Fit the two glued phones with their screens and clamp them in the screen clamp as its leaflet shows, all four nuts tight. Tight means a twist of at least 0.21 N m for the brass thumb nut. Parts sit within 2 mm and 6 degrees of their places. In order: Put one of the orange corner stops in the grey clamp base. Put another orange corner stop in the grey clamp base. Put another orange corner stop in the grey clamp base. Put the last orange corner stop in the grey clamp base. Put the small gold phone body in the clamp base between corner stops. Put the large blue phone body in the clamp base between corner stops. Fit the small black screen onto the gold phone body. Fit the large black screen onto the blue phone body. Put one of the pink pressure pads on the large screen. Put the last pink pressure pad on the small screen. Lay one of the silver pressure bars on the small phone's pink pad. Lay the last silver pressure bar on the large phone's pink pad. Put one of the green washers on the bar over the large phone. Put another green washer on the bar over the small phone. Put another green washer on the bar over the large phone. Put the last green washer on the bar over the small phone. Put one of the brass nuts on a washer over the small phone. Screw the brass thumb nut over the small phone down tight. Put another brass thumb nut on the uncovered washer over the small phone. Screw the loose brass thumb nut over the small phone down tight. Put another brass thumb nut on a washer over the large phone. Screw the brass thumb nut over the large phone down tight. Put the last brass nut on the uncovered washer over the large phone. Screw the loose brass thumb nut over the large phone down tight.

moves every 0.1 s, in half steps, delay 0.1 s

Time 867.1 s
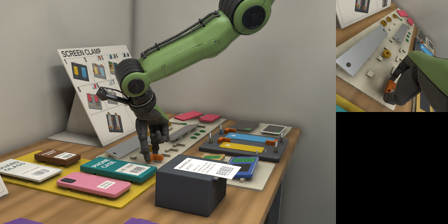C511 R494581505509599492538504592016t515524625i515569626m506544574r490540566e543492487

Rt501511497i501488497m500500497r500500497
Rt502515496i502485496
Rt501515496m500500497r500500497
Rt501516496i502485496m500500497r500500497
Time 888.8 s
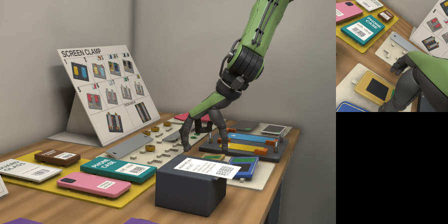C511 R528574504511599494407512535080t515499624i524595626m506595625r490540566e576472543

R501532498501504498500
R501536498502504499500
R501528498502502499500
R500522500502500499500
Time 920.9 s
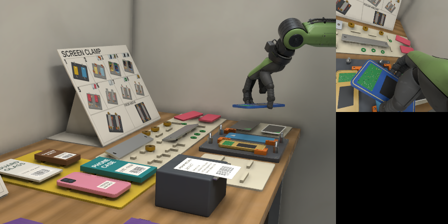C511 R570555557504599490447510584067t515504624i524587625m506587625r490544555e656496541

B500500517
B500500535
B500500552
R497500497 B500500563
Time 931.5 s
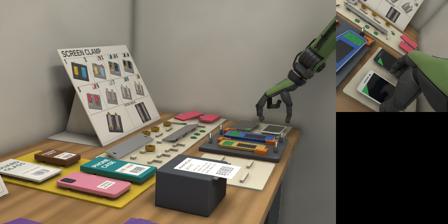C511 R592574598502600497409503540069t515504624i524589625m507589625r490540566e649466569

hold
hold
R499518503502500503500
R502534503504500507500
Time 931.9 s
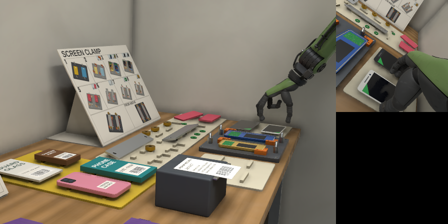C511 R593574598502600497409503540069t515504624i524589625m507589625r490540566e649466569

R503538501505504504500
R500530500505506501500
R497524499504506500500
R499518498
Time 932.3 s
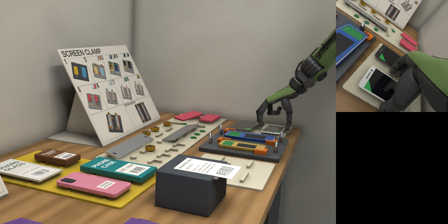C511 R593581598499600500409499542069t515504624i524589625m507589625r490540566e648474563

R500510500502502499500
hold
hold
hold
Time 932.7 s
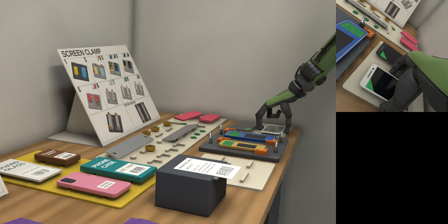C511 R592583598499600502410498544070t515504624i524589625m507589625r490540566e648477561

R500500500t500505500i500496500m499496501
Ri500495500m499495501
Rt500506500i500495500
Rt500501500i500496500m500495500
Rt500503500i500499500m500499500
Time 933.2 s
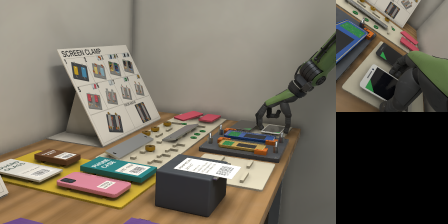C511 R592583598499600502410498544065t515505624i524584625m506587626r490540566e648477562

Rt500508500i500497500m500496499r500500498
Rt500511500i500496500m500495499r500500497
Rt500512500
Rt500510500r500500497
Rt500509500r500500497
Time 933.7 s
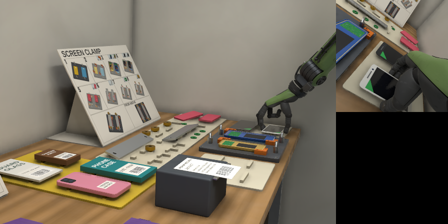C511 R593583598499600502410499544060t515507624i524582625m506583625r490540564e648476562

Rt500511500i499495500m500497500
R500498500t500512500r500500497
R500488500
R498478501497500499500m500497500r500501497
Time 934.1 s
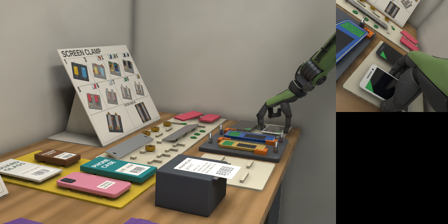C511 R593583598500600501410499544058t515508625i524581625m506582625r490540561e648476562

R493472497496504498500
R488476491495510496500
R485482486497518495500i500494499m500495499r500501498
R486490485497526495500
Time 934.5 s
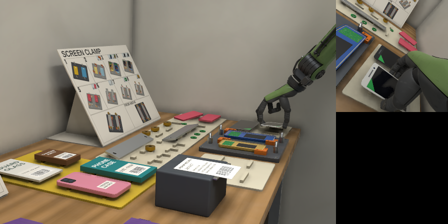C511 R591578598501600499412502547058t515510625i523582626m506583625r490541558e649471565

R486494485498528497500
R488496484499528498500t501510499r500502499
R488496484499528498500
R491496485499528498500
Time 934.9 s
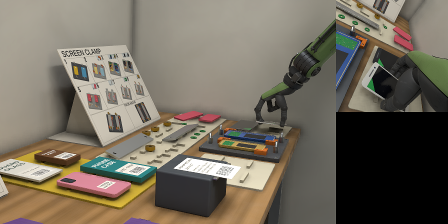C511 R589577595503600497422505562057t515509625i524581625m507583625r490542556e649470566

R491496485500528500500
R491496485502528499500t501509500i500496500m499497500
R493494484502528499500t501507500i500497500
R494494482502528499500t500506500m500498500r500499501
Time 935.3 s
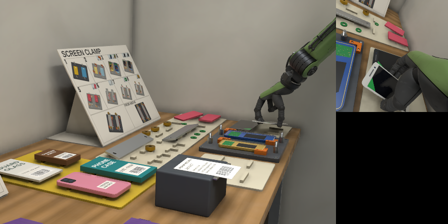C511 R587576591503600496436505577057t515510624i524581625m506582625r490544555e649472565

R494496482500528500500r500499502
R494496482501528502500t500508500m500497500
R494496482502528499500t500509500i499496500
R495494480502530499500i499495500m500496499r500500499
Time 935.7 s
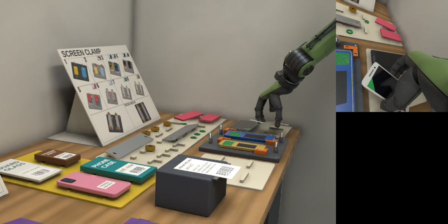C511 R585575588502600496453505588058t515509624i524582625m506583625r490543557e649474563

R495494480503528501500t501510499i499494500m500495499
R495494480501528502500t501510499i500493500m500494499
R496496481501528502500
R498496480502530499500i500494499m500495499
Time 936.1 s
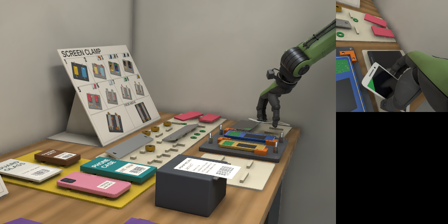C511 R584574584502600497472503596057t515510624i524581625m506582625r490543556e648478560

R497496479502528499500t500508500i500496500m500497500
R497496479502528499500t500507500i500497500m500498500r500500501
R497496479503528501500t500505500i500498500r500500502
R497496476501528502500r500499502
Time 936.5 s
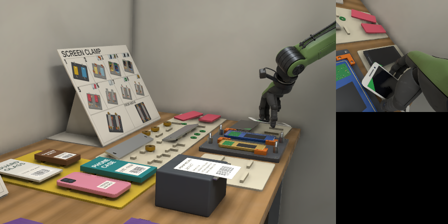C511 R584573580501600498492502600057t515509624i524581626m506582625r490543556e647482557

R500494477502528499500t500506500i499496500r500499502
R500494477502528499500t500508500m500497499
R497494476502528499500i499495500m500496499
R499496475502528499500t500509499r500501499
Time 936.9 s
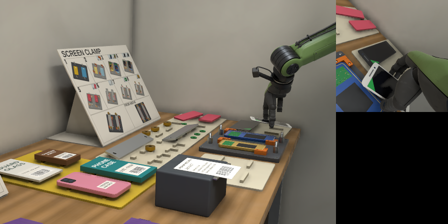C511 R584572576501600499512501599058t515509624i524581626m506582625r490542559e645487553

R501496474502528499500
R503496473503530501500r500501498
R504494475503530501500t501508500
R503494473502528499500t501506501i500497500m500498500
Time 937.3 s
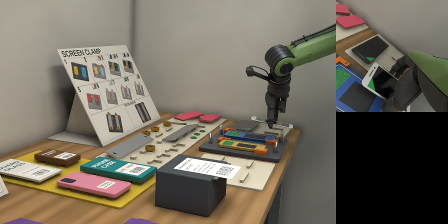C511 R584571571500600500532500595057t515510624i524581626m506582625r490543558e642491549

R503494473502526499500t501505501r500499501
R503496473502526499500t500504500i500498500r500499503
R502496476502522499500t500508499i500496499m500496499
R502496480502518499500t500511499i500494499m500495499r499500500
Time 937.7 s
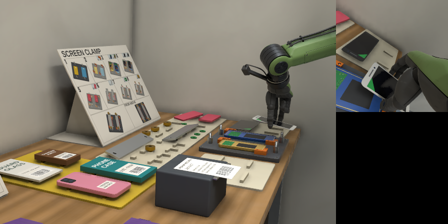C511 R584570565501600502550498587058t515509625i524582626m506583625r490542558e640494544

Rt500512499r500501498
Rt500510500
R502500499t500508500i499496500m500497500r500501498
Rt501506500i499497500r500500499
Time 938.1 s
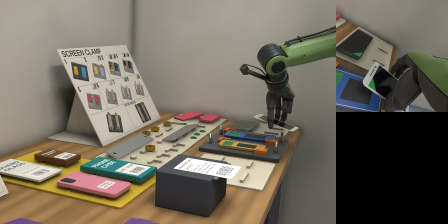C511 R585570563501600503557497582057t515510624i524581625m507582625r490543557e639496543

Rt501505500i500498500m500498500r500499501 B500500501
Rr500499503 B500500510
Rt500506500i500497500m500497499 B500500526
R497500499t500507500i499496500m500496499 B500500545
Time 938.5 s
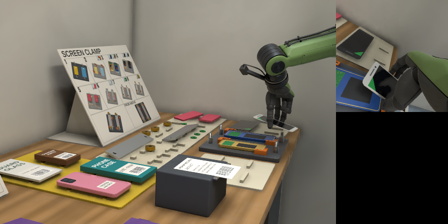C511 R583570562501600503555497583057t515509624i524581625m507583625r490542559e638496542

Rt500508500r500500499 B500500559
Rt500509500i500495500 B500500567
R499498498r500500498 B500500567
B500500561
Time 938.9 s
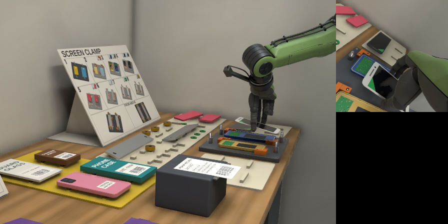C511 R566570551501600503541497591057t515509625i524581626m507582625r490542558e625496541

Rr500501499 B500500548
B500500530
B500500512
R502500501
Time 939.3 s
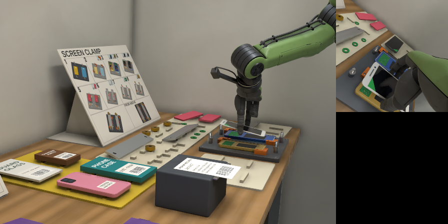C511 R556570541501600503529497596057t515509625i524581626m507582625r490543557e614496538

hold
Rt500508500i499496500
hold
hold
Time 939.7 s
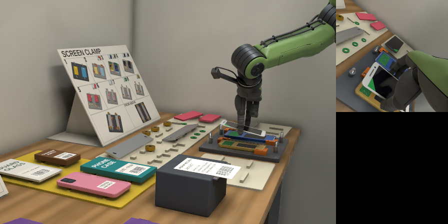C511 R556570541501600503529497596057t515509625i524581626m507582625r490543557e614496538

R500508498500504500500t501511499i500495499m499495499
R501518498500510502500r500500499
R501528496499514502500
R501532496499512502500t500509500m500496500
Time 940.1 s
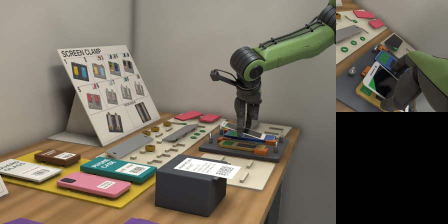C511 R556572541500600503534497594056t515510624i524581625m506582625r490543557e613497536

R501532496498508499500t500507500i499496500m500497500
R500526498t500505500i499497500m500498500r500500501
R500522498498502499500r500499502
R500518500498500499500i500497500m500497499r500499503
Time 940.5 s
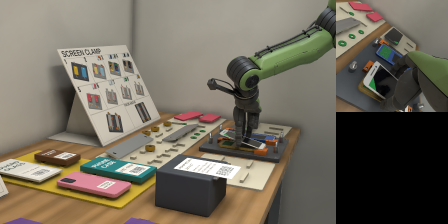C511 R556578540501600501538499592057t515509625i524581625m506582625r490543557e611499533

R500514500t500507500i500496500m500496499r500499502
R500510500500500498500t500508499
R500506500t500510500i500495500m500496500r500501499
Ri500494500r500501498
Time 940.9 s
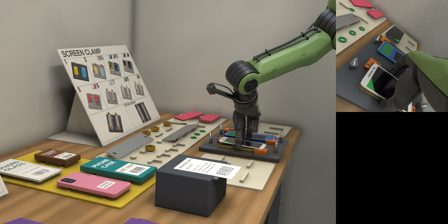C511 R556581540502600500539499592057t515509624i524582625m506582625r490542559e610500531

Rt500509500
Rr500500498
R500502500t500511499i499493499m500494499
R500500500500498500500
Rr500501499
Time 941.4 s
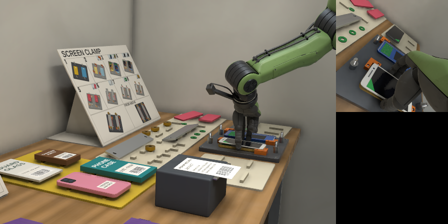C511 R556581540502600500539499592057t515510625i524582626m506582625r490543556e610500531

R500500502500496500500t501510499i500494500m500495499
Rt500508499i500495500m500496499
R500502500500498498500t500507500m500497500r500500501
Rt500506500i500496500r500499502
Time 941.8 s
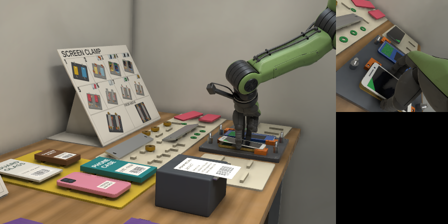C511 R556580540502600500537499593057t515510624i524581625m506582625r490543555e610499532

R498502500t500505500i500497500m500498500
R500504500r500499503
Rt500507500i500495500
R500502500t500508500m500497500r500499501
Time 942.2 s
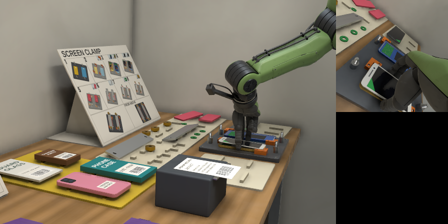C511 R556581540503600500537499593058t515509624i524582625m506582625r490542558e610500531

Rt500509500r500500499
hold
Rm500496499
Ri499494500
Rt500506500i499496500m500497500
Rt500502500i500499500m500499500
Rt500499500i500501500m500501500
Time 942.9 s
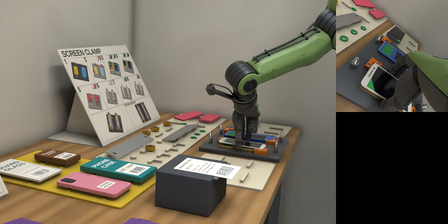C511 R556581540503600500537499593058t515509624i524582626m506582625r490542558e610500531

Rt500498500i501502500m500502500
Rt500497500i500503500m500504500
Rt500496500i500504500m500504500
Rt500497500
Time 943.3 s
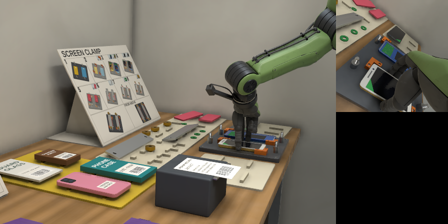C511 R556581540503600500537499593062t515507624i524584626m506585625r490542558e610500531

Rt500499500i500503500m500502500r500499504
Rr500499505
Rr500499505
Rr500499504
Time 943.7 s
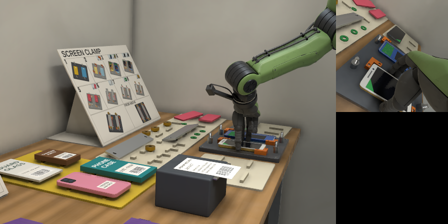C511 R556581540503600500537499593068t515505624i524588626m506588625r490541561e610500531

Rr500499503
hold
R500494500t500496500i500505500m500505500r500500501
R500466500502496500500t500494500i500506500m500506500
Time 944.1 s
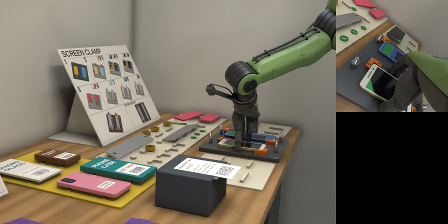C511 R556581540503600500537499593068t515505624i524588626m506588625r490540565e610500531

R499440506506490501500t500495500
R502448536507478504500
R506474568506468507500m500501500
R508494586506462507500
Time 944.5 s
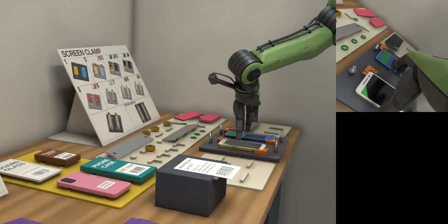C511 R556572543502600503529496595079t515499624i524594626m506594625r490540566e613496537

R506500587503462505500
R508500584503460505500
R507498581501460504500
R508498578500460502500
